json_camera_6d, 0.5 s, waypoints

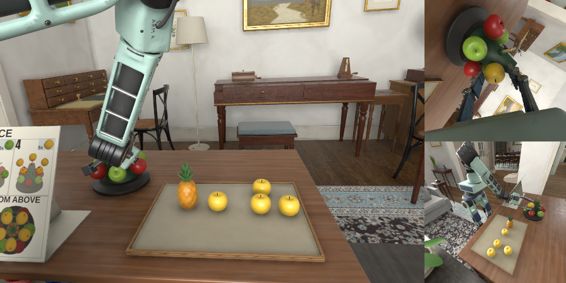R -273 27 812, -23 5 97, -78 -61 -15, 62. Base. Camera 417, -5 -94 -33
{"arm": {"position": [-0.273, 0.027, 0.812], "rotation": [-0.582, 0.793, -0.180, -0.781, -0.607, -0.150], "gripper": 0.062}, "base": [0.000, 0.000, 0.000]}

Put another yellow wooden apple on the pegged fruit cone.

{"arm": {"position": [-0.220, 0.036, 0.729], "rotation": [-0.413, 0.897, -0.158, -0.882, -0.437, -0.176], "gripper": 0.062}, "base": [0.000, 0.000, 0.000]}
